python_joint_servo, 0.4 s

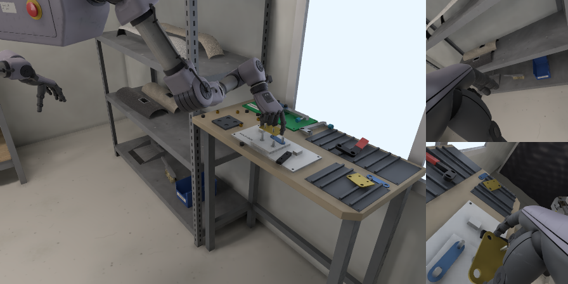R joints 7 26 80 -8 -105 114, 370 -560 84, 0 -1 -100, -53 -85 0, 52, tips 15 1 124, 25 91 126, 5 45 63, -12 43 56, -28 40 51. L joints -59 14 139 -2 -44 16, 180 301 116, 0 0 -100, -100 0 0, 96, tips 15 12 123, 26 -105 124, 5 -106 125, -16 -106 122, -40 -102 103. Torso joints 629. Base. Camera -703 -773 628, 81 33 -49, 38 -92 0
right.servo_j([0.126, 0.458, 1.398, -0.136, -1.825, 1.987])
right.gripper.move(0.052)
right.move_thumb(0.015, 0.001, 0.124)
right.move_index(0.025, 0.091, 0.126)
right.move_middle(0.005, 0.045, 0.063)
right.move_ring(-0.012, 0.043, 0.056)
right.move_little(-0.028, 0.040, 0.051)
left.servo_j([-1.033, 0.245, 2.434, -0.040, -0.762, 0.272])
left.gripper.move(0.096)
left.move_thumb(0.015, 0.012, 0.123)
left.move_index(0.026, -0.105, 0.124)
left.move_middle(0.005, -0.106, 0.125)
left.move_ring(-0.016, -0.106, 0.122)
left.move_little(-0.040, -0.102, 0.103)
torso.move(0.629)
base.move(0.000, 0.000, 0.000)

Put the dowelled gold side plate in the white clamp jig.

right.servo_j([0.126, 0.461, 1.397, -0.135, -1.826, 1.986])
right.gripper.move(0.037)
right.move_thumb(0.017, 0.023, 0.124)
right.move_index(0.023, 0.069, 0.125)
right.move_little(-0.027, 0.040, 0.051)
left.servo_j([-1.032, 0.234, 2.435, -0.036, -0.763, 0.260])
base.move(0.012, 0.032, -0.022)
